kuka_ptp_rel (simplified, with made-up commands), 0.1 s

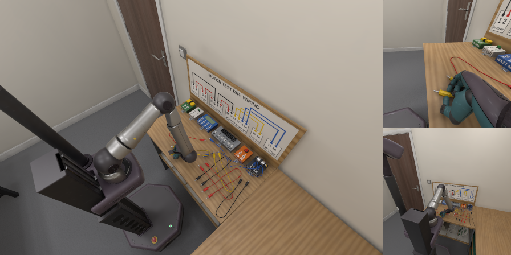R joints -3 71 -25 107 -95 -70 46, 370 36 816, -41 28 -87, 56 83 0, 2, tips 18 34 106, 18 59 107, 6 43 74, -10 40 66, -21 39 59. Torso joints 778. Base. Camera 174 -523 1862, 33 50 -80, 78 -62 -7

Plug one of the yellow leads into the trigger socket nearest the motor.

PTP_REL {A1 -0.06, A2 -0.53, A3 -0.21, A4 0.39, A5 -0.25, A6 -0.14, A7 0.09}
GRIP(0.0)
SET_index({index_x 0.2, index_y -1.3, index_z -0.3})
SET_little({little_x 1.0, little_y 0.0, little_z -1.3})
